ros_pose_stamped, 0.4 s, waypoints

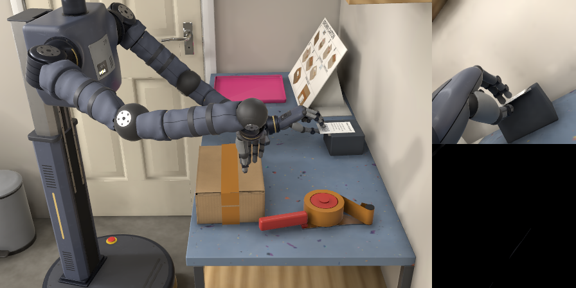R 633 -256 177, 0 0 -100, -25 97 0, 24, tips 15 27 125, 21 66 126, 4 66 125, -13 67 122, -28 69 109. L 787 181 78, 85 25 -47, -45 -13 -88, 8, tips 15 -35 125, 23 -60 126, 6 -57 126, -10 -40 66, -21 -39 60. Base. Camera 903 -1397 889, -25 84 -49, 96 27 -4
right_pose: {position: {x: 0.6327, y: -0.2564, z: 0.1773}, orientation: {x: 0.127, y: -0.992, z: -0.001, w: 0.002}}
right_gripper: {position: 0.0245}
right_thumb: {thumb_x: 0.0151, thumb_y: 0.0270, thumb_z: 0.1247}
right_index: {index_x: 0.0207, index_y: 0.0664, index_z: 0.1258}
right_middle: {middle_x: 0.0043, middle_y: 0.0665, middle_z: 0.1248}
right_ring: {ring_x: -0.0125, ring_y: 0.0669, ring_z: 0.1218}
right_little: {little_x: -0.0278, little_y: 0.0692, little_z: 0.1093}
left_pose: {position: {x: 0.7872, y: 0.1812, z: 0.0782}, orientation: {x: -0.686, y: 0.514, z: -0.308, w: 0.412}}
left_gripper: {position: 0.0081}
left_thumb: {thumb_x: 0.0149, thumb_y: -0.0350, thumb_z: 0.1248}
left_index: {index_x: 0.0235, index_y: -0.0597, index_z: 0.1255}
left_middle: {middle_x: 0.0058, middle_y: -0.0565, middle_z: 0.1260}
left_ring: {ring_x: -0.0098, ring_y: -0.0401, ring_z: 0.0660}
left_little: {little_x: -0.0213, little_y: -0.0392, little_z: 0.0598}
base: {forward: 0.0000, left: 0.0000, turn_left: 0.000}

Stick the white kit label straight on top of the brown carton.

right_gripper: {position: 0.0243}
right_middle: {middle_x: 0.0043, middle_y: 0.0665, middle_z: 0.1247}
right_ring: {ring_x: -0.0125, ring_y: 0.0674, ring_z: 0.1218}
right_little: {little_x: -0.0278, little_y: 0.0690, little_z: 0.1093}
left_pose: {position: {x: 0.7872, y: 0.1812, z: 0.0783}, orientation: {x: -0.686, y: 0.514, z: -0.308, w: 0.412}}
left_gripper: {position: 0.0000}
left_thumb: {thumb_x: 0.0149, thumb_y: -0.0384, thumb_z: 0.1249}
left_index: {index_x: 0.0235, index_y: -0.0508, index_z: 0.1256}
left_middle: {middle_x: 0.0059, middle_y: -0.0540, middle_z: 0.1260}
left_ring: {ring_x: -0.0098, ring_y: -0.0401, ring_z: 0.0661}
left_little: {little_x: -0.0211, little_y: -0.0393, little_z: 0.0599}
